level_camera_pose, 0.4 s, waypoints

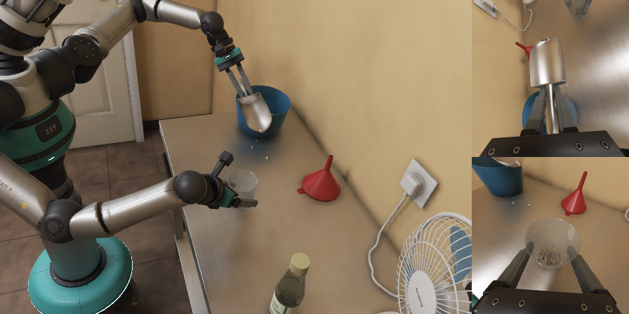R 73 711 653, 54 65 54, 71 0 -70, 70. L 82 603 956, 51 76 -40, -86 49 -18, 17. Camera 1634, 5 66 75, 100 -8 0
R518678413554565554571500430070 L521651489551576460414549482017

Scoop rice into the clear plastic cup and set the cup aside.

R512678406549564559577500436064 L521650515549579464413540471002
